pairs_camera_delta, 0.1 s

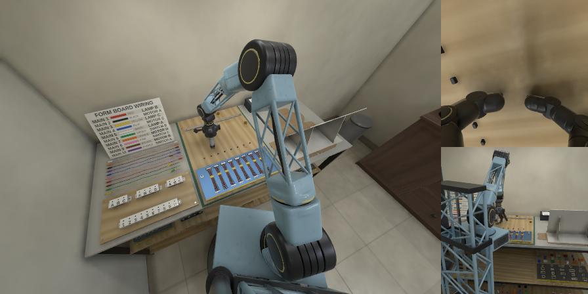R -56 -26 1019, 7 66 75, -12 -74 66, 27, tips 0 -26 158, 30 125 156, 0 25 160, -30 123 158. Base. Head 7 54. Camera 827, 0 -59 -81

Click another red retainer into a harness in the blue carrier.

position x=+0 y=-2 z=-4 rotation rx=-0.5 ry=+0.2 rz=-0.1 grip=+1 thumb thumb_x=+0 thumb_y=-1 thumb_z=+1 index index_x=+0 index_y=-1 index_z=+2 middle middle_x=+0 middle_y=+0 middle_z=+0 ring ring_x=+0 ring_y=+2 ring_z=-1 | base forward=+0 left=+0 turn_left=+0.0
